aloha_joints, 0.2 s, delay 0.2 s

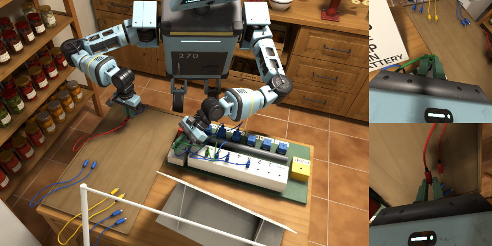R joints 88 71 -68 131 -99 92 86, 374 -314 63, 0 1 -100, -48 -88 -1, 13. L joints 99 15 -79 86 -117 46 14, 598 -101 111, 40 -65 -64, -85 -52 1, 13. Torso joints 420. Base. Camera 1311 -75 1023, -68 0 -73, 0 100 1
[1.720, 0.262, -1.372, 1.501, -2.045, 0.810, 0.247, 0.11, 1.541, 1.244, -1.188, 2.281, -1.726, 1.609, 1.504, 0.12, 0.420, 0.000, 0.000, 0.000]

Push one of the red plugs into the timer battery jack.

[1.720, 0.262, -1.371, 1.502, -2.045, 0.810, 0.248, 0.00, 1.551, 1.248, -1.173, 2.294, -1.720, 1.602, 1.480, 0.00, 0.420, 0.000, 0.000, 0.000]
